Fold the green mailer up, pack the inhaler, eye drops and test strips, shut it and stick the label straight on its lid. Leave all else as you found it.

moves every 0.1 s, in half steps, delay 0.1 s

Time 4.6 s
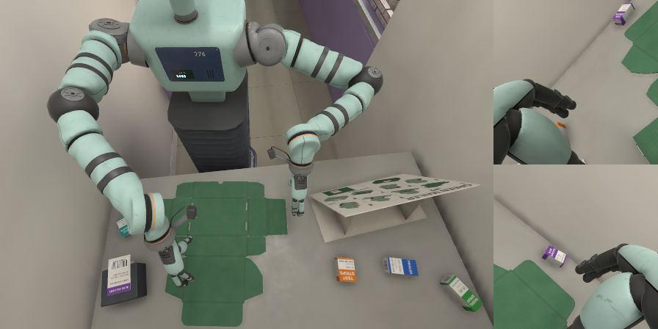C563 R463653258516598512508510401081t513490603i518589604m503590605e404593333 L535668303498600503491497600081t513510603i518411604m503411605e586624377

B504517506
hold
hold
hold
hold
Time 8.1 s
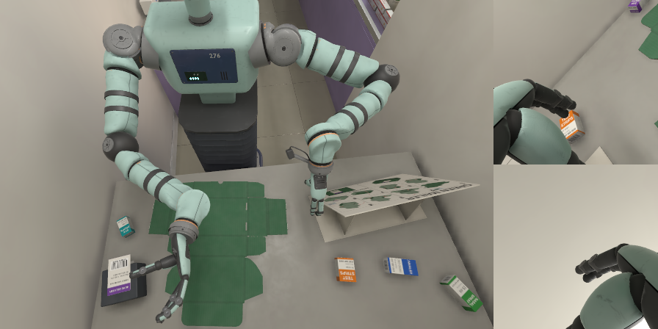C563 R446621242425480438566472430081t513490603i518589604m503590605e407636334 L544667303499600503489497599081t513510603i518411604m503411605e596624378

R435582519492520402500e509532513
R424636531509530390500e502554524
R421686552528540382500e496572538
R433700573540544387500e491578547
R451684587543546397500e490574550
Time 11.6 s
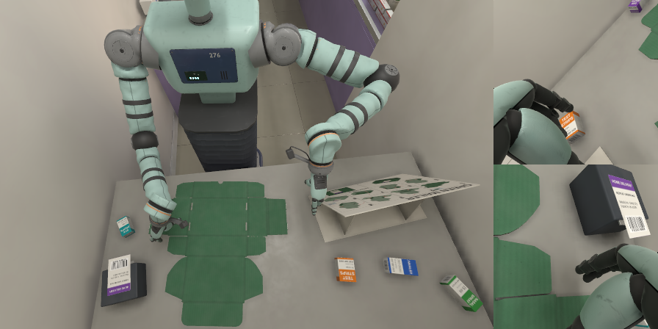C563 R422708287512597522429524434081t513490603i518589604m503590605e402671360 L544667303499600503489497599060t513511603i513411604m505464565e596624378

Ri498500500m500484499
Ri497500500m500463488
Ri496500500m501453468
Ri497500500m502463463
Ri498500500m501483472
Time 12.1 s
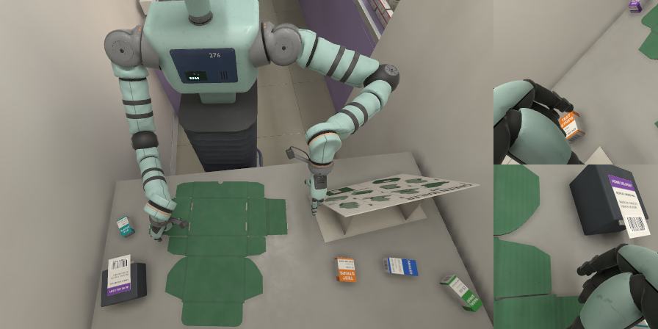C563 R422708287512597522429524434066t513490603i514589604m504546586e402671360 L544667303499600503489497599061t513511603i513411604m505463563e596624378

hold
Rm500498494
Ri500499500m500500496 Li500501500
R496500501498502501500t500506501i500494501 L485514495501492502500t500494501i500506501
R494506500t500509499i500490497e488496495 L466542485504482502500t500491499i499510497
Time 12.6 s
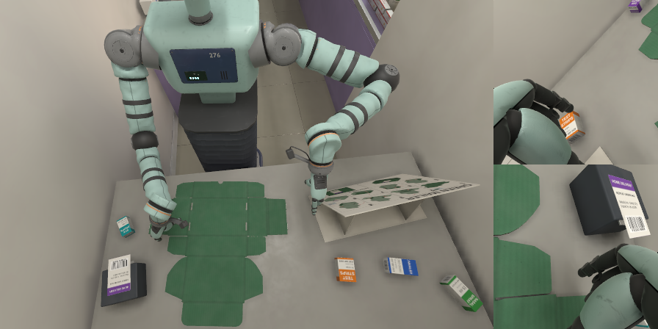C563 R422708287512597522429524434060t513490603i513588604m505536564e402671360 L544667303499600503488497599060t513511603i513412604m505463563e596624378

R493510498497502500500t500512495i500485490e482494494 L454556477504474502500t500489496i500515490
R493510498496504498500t500513489i500487487e482496497 L449560475504472502500t500487489i500513487
R493510498494504500500t500512489i499493492e486496499 L448560476504472502500t500488489i500507492
R494510500496502501500t500509498i500495500m501500498 L449560478504472502500t500491498i500505500m500500498
R494508500497502500500t500500497i500499498m501500500 L452560478503474500500t500500497i500501498m501500500
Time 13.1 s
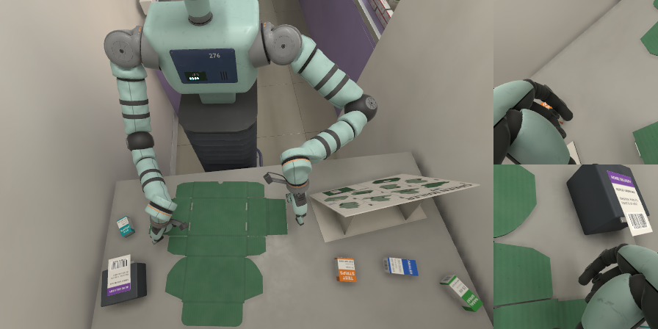C563 R421711285512598518427521435031t513509594i513569594m505537562e398670360 L530686295495600508461491592031t513491594i513431594m505463562e581642362

R494508500496504498500t500502498i500499499 L452562478504474502500t500498497i500501499
R494508500494504500500t500509497i501491497m500500499 L451560476504472502500t500491497i501508497m500500499
R494510500t500499499i500501499m499500500 L451560476504472502500t500501498i500499498m499500500
R493510498497502500500t500501499i500498498 L451560476504472502500t500498499i500502498
R494508500494504500500t500496498i500505499m500500501 L451562476504472502500t500504498i499495499m500500501
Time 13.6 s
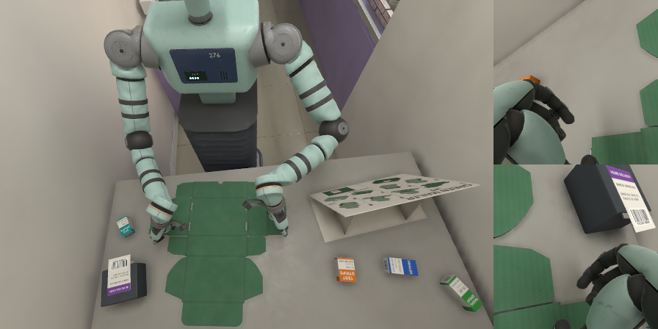C563 R420714285513598515425519436026t513513593i513565592m505537562e397670360 L518702289491599511441486580026t513487592i513435592m505463562e566652354

R494508500 L451560476503474503500
R494510500497502500500i500503500 L452560478503474503500
R497506500497502500500 L466544485501480502500
L485516495
L498500501498498501500
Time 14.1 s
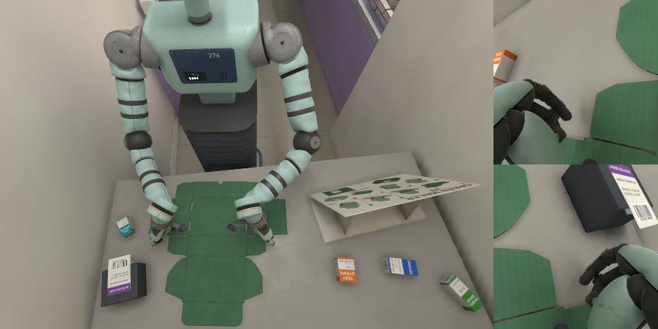C563 R418717284513598511424517438030t513510591i513569591m505537563e396671361 L506717283488599512425483564030t513490591i513431591m505463563e546658348

hold
hold
hold
hold
R500498500 L501496502
L504496502
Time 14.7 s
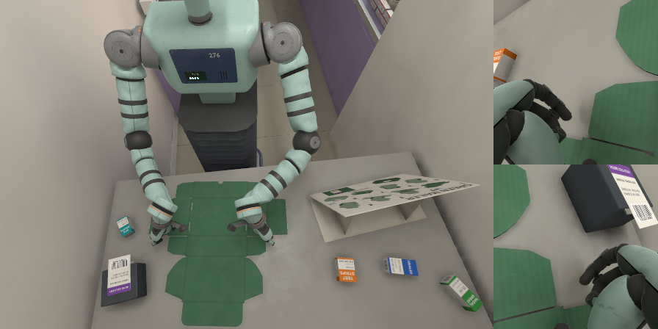C563 R418717284513598511424517438030t513510591i513569591m505537563e396671361 L507717283487599511425483564030t513490591i513431591m505463563e545659348

hold
hold
R501500504 L500500503
R504516507 L503518503
R506532510500502500500 L505534503500502500500
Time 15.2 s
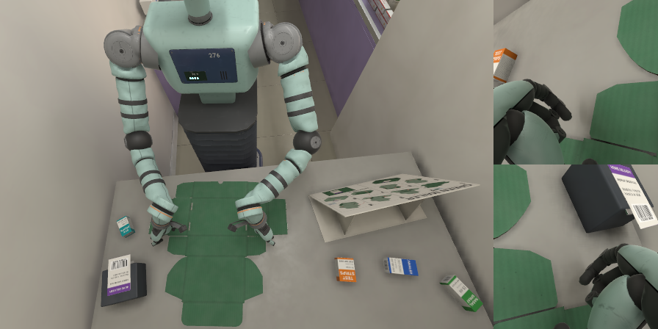C563 R419718284513598511424517438030t513510591i513569591m505537563e396671361 L507717283487599511425483564030t513490591i513431591m505463563e546659348

R505534509 L505536503
R501528504 L503530503
R500522503 L500522503
R500516503 L498516501
R500508503 L500508503i500500501
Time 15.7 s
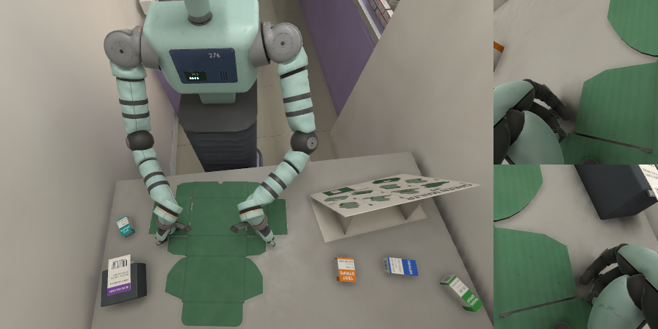C563 R420727285513599511423517438030t513510591i513568591m505537563e397671361 L508726283487599511426483565030t513490591i513432590m505463563e543661350

R500506503499500498500
Ri499500502
hold
Ri499501503 Li500499503
R503502503 L498502501
R503500503i499502503 L497500503i499498504
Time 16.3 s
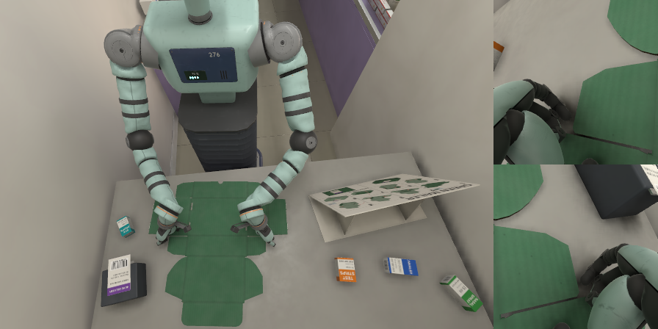C563 R420727285513599509423516438030t513510591i513568590m505537563e397671362 L508727283488599511426484565030t513490591i513432590m505463563e543661350

R513500502 L487500503
R520502502 L479502503
R515502503 L483504502
L491504502
R506496500502500496500i500498501 L493496501502500506500
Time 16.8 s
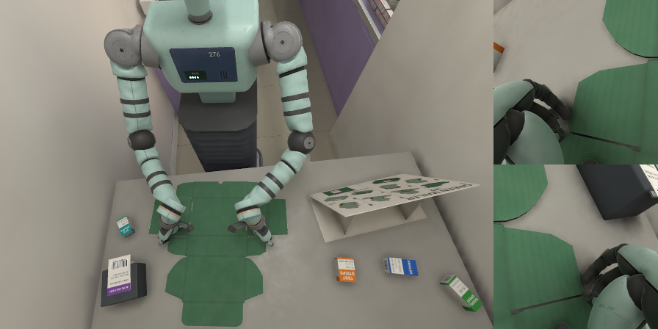C563 R422726285513599509423516438032t513510591i512571592m505537563e399671361 L506726283488599510425484565031t513490591i512429592m505463563e541661349

R504486499502500490500i500497501 L493486501502502509500e514494498
R504474499501498486500i501495500 L493476501503502513500i501503500e523490499
R505462503501498483500i501494499 L493464504502502517500i501505499
R511456507499498477500i501493499 L490456506500502524500i501507498
R515456505498496473500i501492498 L485456507501504528500i502508498
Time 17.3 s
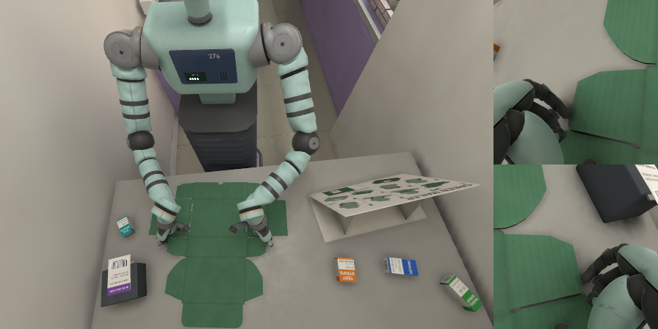C563 R423722285521597511425523439033t513510591i512573593m505537563e397672363 L505722283480597512427477564033t513490591i512426593m505463563e546660349

R520460504498494470500i502490498 L481460506500506531500i502510498
R520468502499494472500i502489498 L480468504501506528500i502511498
R508496501501496492500i502489498 L490494503501502507500i502512498
R496522501503500516500i501490499 L503522503501498483500i502511499
R491532502502504524500 L507532502502498475500
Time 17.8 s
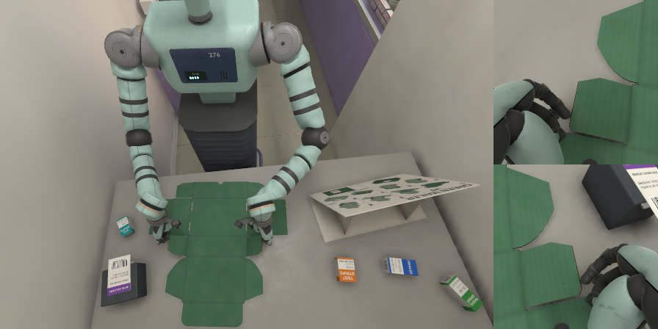C563 R425713285539592510432536436030t513510591i513569590m505537563e394673364 L503713283462592512434464566031t513490591i513430590m505463563e552659351

R493532504502504524500i501494501 L505530503502498477500i501507501
R488520505502500514500i501495502 L511518504501500486500i501506501
R483508504 L518508503i501506501
R477518504501500492500i500497501 L521518503501500510500
R479530503500500482500i499502500 L521530503500500518500i500497501
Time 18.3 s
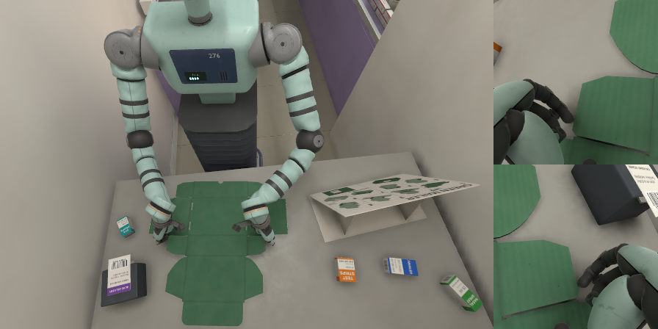C563 R420721285525596510426526438027t513510591i514563591m505537563e394673364 L508721283476596512428474565027t513490591i514437591m505463563e550660351

R487522503i499505500 L513522502500500513500i499494501
R494506502499500496500i499505500 L504506502500500506500i499494500
hold
Ri500502500
R504496502 L497496503
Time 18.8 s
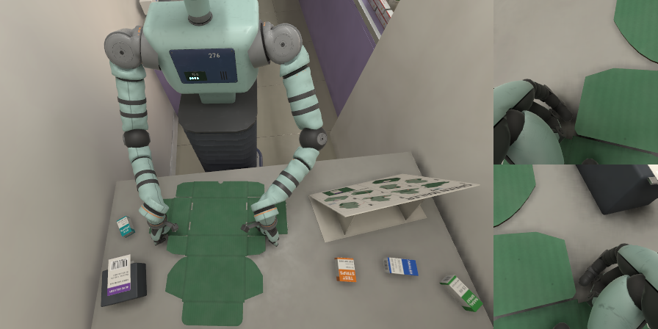C563 R418725285532594510428531438030t513510591i513568591m505537563e392673365 L510725283468594512430468564030t513490591i513432591m505463563e551661353

R521496503500500503500 L481496503499500496500
R537496503500500506500e521496487 L467496505499500493500
R534488503500500506500 L467486505500500494500
R525474502500498500500 L474474504500502500500
R521462503498496486500 L480464504500504513500e513488497
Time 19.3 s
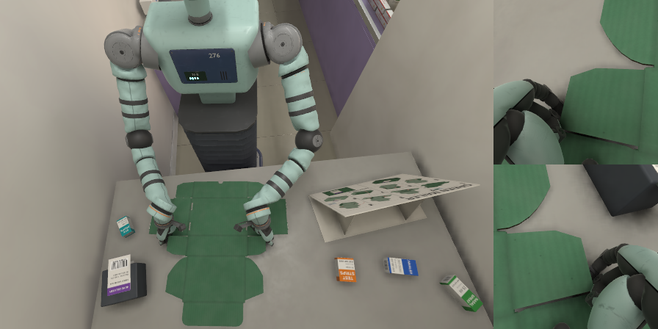C563 R424723285529595510427529438030t513510591i513569591m505537563e396673364 L504723284472595512429471565030t513490591i513431591m505463563e547661351

R520454504498494473500 L480456504499506527500
R522454505496486461500 L475452505497514539500i500502500m500501500
R525456505491478455500i500498500 L472456508492522546500
R534466505484468456500 L465466509484530546500
R542480509478464459500 L457478508477536541500i500502500
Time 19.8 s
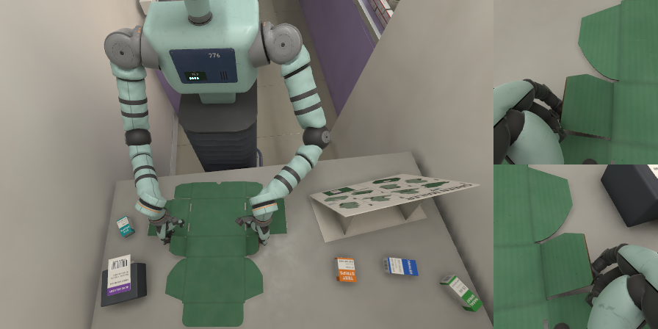C563 R431713286552585511444544430031t513510591i513570591m505537563e392674367 L498713285448585514447456572030t513490591i513430591m505464563e555660354

R543494508476464465500 L457494508476536534500
R542506506475468474500 L458506507477532528500
R539518503476472481500 L460518505479528521500
R535528504480476486500 L464528504480524514500
R532534504482478489500 L467534505481522511500
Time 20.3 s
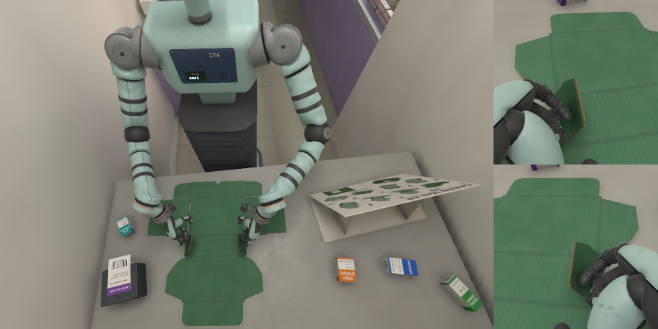C563 R443712287570570514483536409030t513510591i513568591m505537563e390677372 L486712286430570517486463592029t513490591i513432591m505464563e557664360

R527536503481482490500 L473536505482520510500
R515528503486488493500 L483528504487514506500
R507514502493494498500 L493514504493506504500
R497490503501502502500 L505492503502496499500i500499500
R486468502511512507500 L515470503510488494500
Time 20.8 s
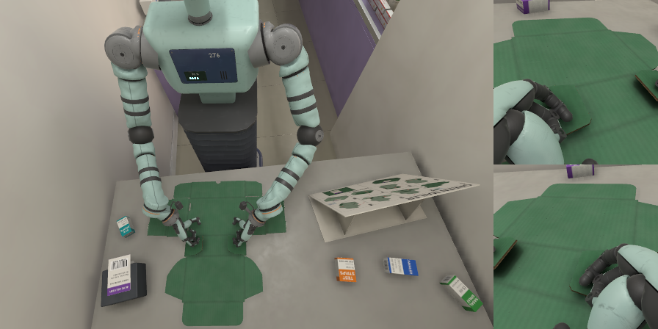C563 R449720287573566515498525403030t513510591i513568591m505537563e392678373 L480720287428566519502475597029t513490591i513433591m505464563e552668361

R473458502518520508500 L527456501518482490500
R464456501522524510500i500501500 L536454499521476487500i500499500
R456464498524528516500 L541464496524472482500
R455474496527532522500 L544474496526468478500
R455488496526534528500 L543488495525464471500
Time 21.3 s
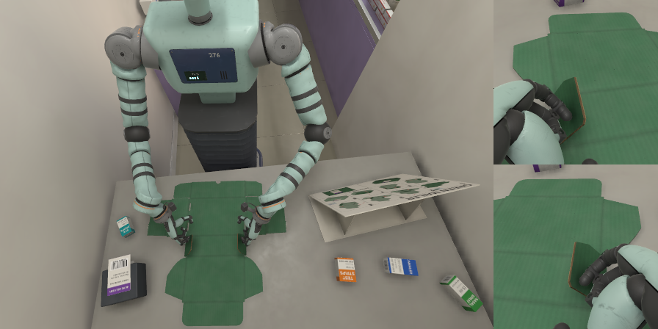C563 R441711287570571513477539411030t513510591i513568591m505537563e389676372 L488711286432571517481461590030t513490591i513432591m505464563e558663360

R455502499524536535500 L544502499524464464500
R457508526521532543500 L542510525519468458500
R460510558515524548500 L541510554512476453500
R467510584509516545500 L535508584506484455500
R474508601504510539500 L526508604504490462500
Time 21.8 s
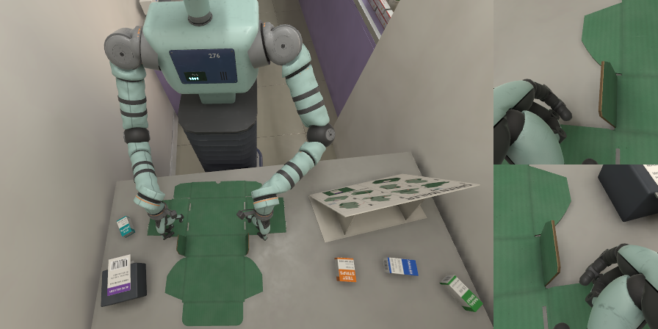C563 R427713294542590511436538433030t513510591i513569591m505537563e391678374 L502713293459590512438462569030t513490591i513431591m505464563e560661358

R478510616503508534500 L522510615503494466500e517518533
R482510623505506530500e507532591 L517510622502496469500e517520538
R490510633504502526500e503526602 L515510632502498475500
R496508630501500520500e500518608 L512508631503498482500e506546581
R498504584e502508570 L508504586502500490500e496542566
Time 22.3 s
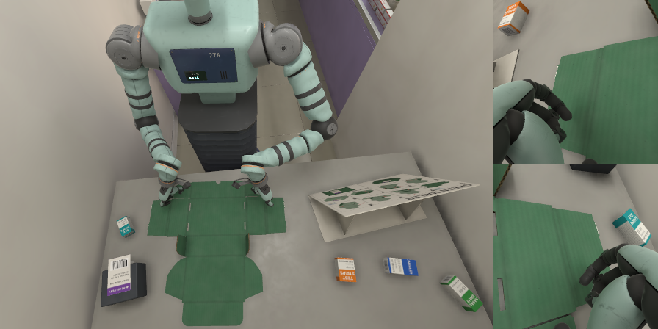C563 R421716323518598510424520438030t513510591i513569591m505537563e391685395 L508716321482598511427480565030t513490591i513431591m505464563e564665368

R500500531503500503500e504502523 L502500530502500496500
hold
L499500498
hold
hold
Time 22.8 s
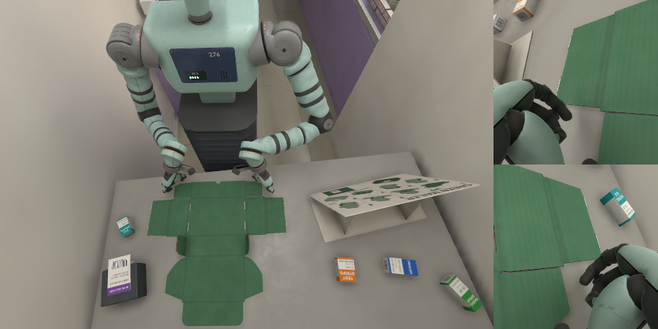C563 R421717333514598511423517438030t513510591i513569591m505537563e391686404 L509717332487598511426483564030t513490591i513431591m505464563e564670376

R500498506 L498496507
R500498506 L498498507
hold
hold
hold
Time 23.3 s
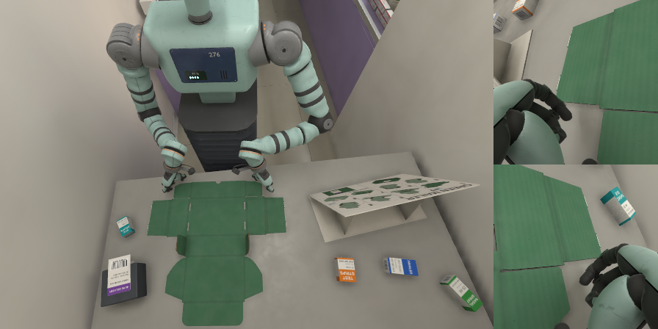C563 R421717334514598511423517438030t513510591i513569591m505537563e391686404 L509717333487598511426482565030t513490591i513431591m505464563e564671377

R488518495500498500500 L490518503500504500500e491510508
R477540491500494500500 L482538507498504501500e483520517
R482542494 L487542506e484520521
R494534500 L495534504e488516523
R500520503 L500520503498502501500e493508514
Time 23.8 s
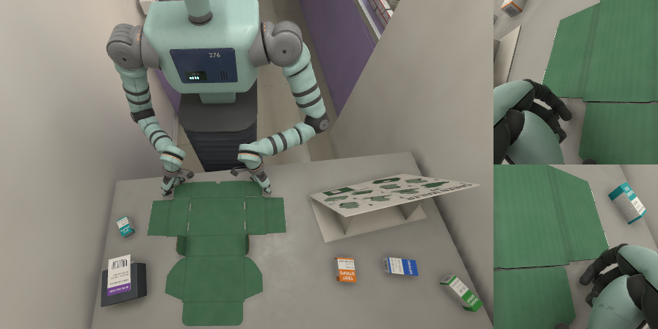C563 R418724333513598511425518436030t513510591i513569591m505537563e385684402 L507724333486598511427482566030t513490591i513431591m505464563e561674379

R504508502 L498510504
R513502502 L490504503498504501500
R520502502 L481502503498506501500
R514502501 Li500500502
R508500501i500499502 L491500502501502502500
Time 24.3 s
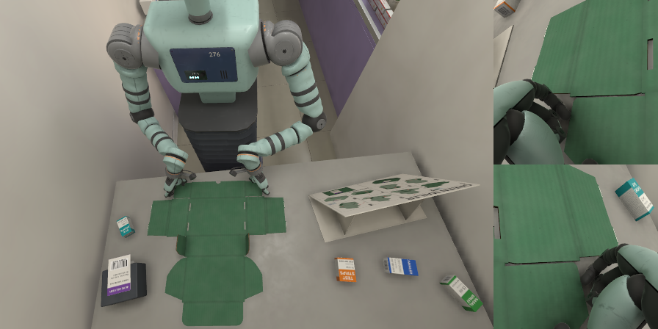C563 R420727333513599511425517436031t513510591i513570590m505537563e385684401 L505727333487599510429484568030t513490591i513430590m505464563e559675381

R506492500502498496500 L494492500502502506500
R506482500502498490500 L494482500503502510500i500503502
R506470500501498486500i501495500 L494470500502504514500i501505501
R507462502500498482500i501493499e495498507 L493462501500504518500i501506500
R511458504500498476500i501492499e491498505 L490460503498508525500i501508499
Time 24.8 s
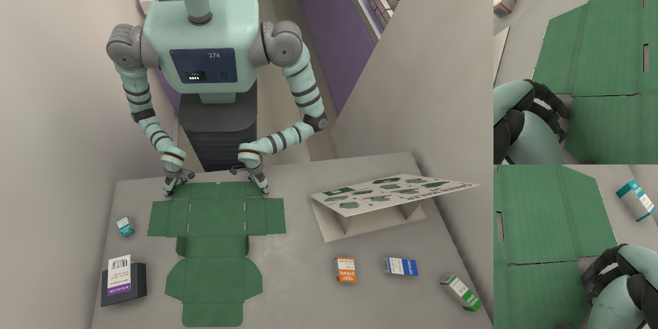C563 R421723332518598511426521436033t513510591i512574593m505537563e386685403 L504723333481598511431479569032t513490591i512426593m505464563e562674382

R515458505499494472500i502491499 L487460506496512529500i502509498e543470498
R520464504498492470500i502489498 L481462506496512529500i502511498
R518474503499492474500i502488498 L481472506498512525500i502512498
R504498502500498497500i502490499 L494496502501502504500i502510499
R494520502503504519500 L505520503506492482500i501508500
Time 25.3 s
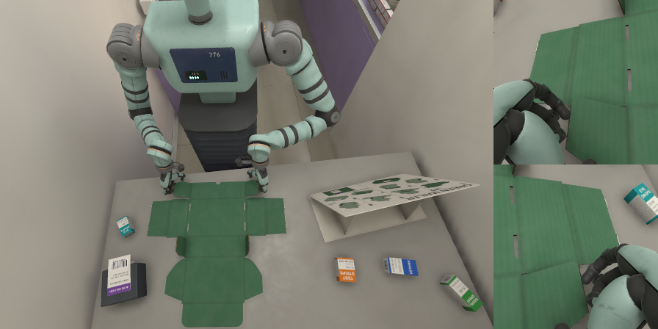C563 R424713333540591511435537433030t513510591i513569590m505537563e382684405 L501714334460591510443466575030t513490591i513431590m505464563e571668382

R491530502502506524500 L508530501506490474500
R491530502501504523500 L507528502503490476500i500503501
R486518502502500514500i500497502 L510516502503490485500i500502502
R479506503 L518506500505492493500
R477518504501500492500i500500501 L521518500504492507500i500500501
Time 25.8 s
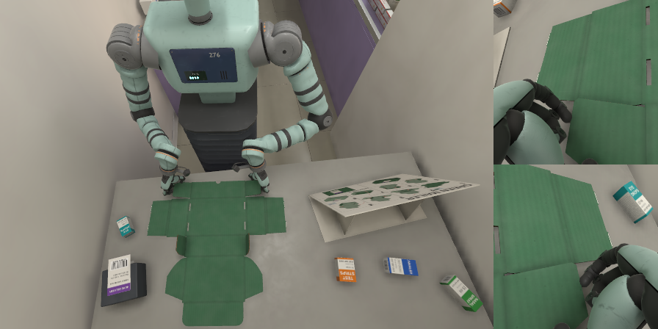C563 R420720332523597511427525436028t513510591i514564591m505537563e385684403 L505720333476596510431475568028t513490591i513436591m505464563e564673382

R480532501500500482500i500504500e450482506 L520532502502494517500i500496500e533480508
R487522500i500505500e463486503 L513522502i500495500
R496504501499500496500i499504500 L504504502
R500498503
hold
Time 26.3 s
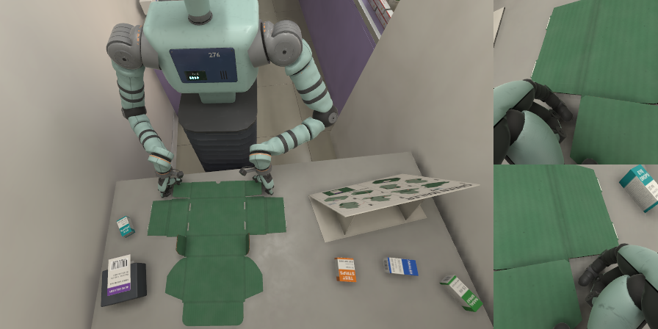C563 R416725333531594511429531436030t513510591i513568592m505537563e377682405 L508725333469594511430469565029t513490591i513432592m505464563e569670383

hold
hold
L500496500
hold
hold
L500498500
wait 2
